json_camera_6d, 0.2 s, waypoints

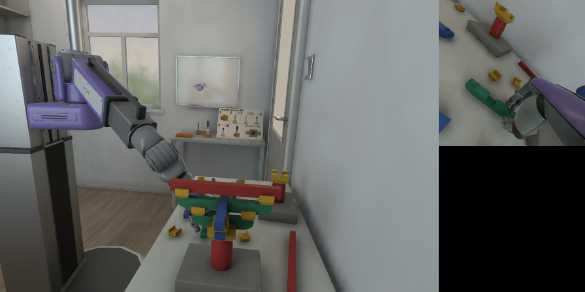R -41 226 653, -5 97 23, 100 6 -7, 20, tips 15 30 122, 24 65 123, 7 65 123, -9 32 78, -18 32 70. Base. Camera 1149, 4 -97 -23
{"arm": {"position": [-0.041, 0.226, 0.653], "rotation": [0.085, -0.226, 0.970, 0.995, 0.063, -0.072], "gripper": 0.020, "thumb": [0.015, 0.030, 0.122], "index": [0.024, 0.065, 0.123], "middle": [0.007, 0.065, 0.123], "ring": [-0.009, 0.032, 0.078], "little": [-0.018, 0.032, 0.070]}, "base": [0.000, 0.000, 0.000]}

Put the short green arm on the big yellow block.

{"arm": {"position": [-0.041, 0.229, 0.654], "rotation": [0.085, -0.225, 0.971, 0.995, 0.063, -0.072], "gripper": 0.012, "thumb": [0.015, 0.034, 0.122], "index": [0.024, 0.059, 0.122], "middle": [0.007, 0.060, 0.123], "ring": [-0.009, 0.031, 0.077], "little": [-0.018, 0.032, 0.071]}, "base": [0.000, 0.000, 0.000]}
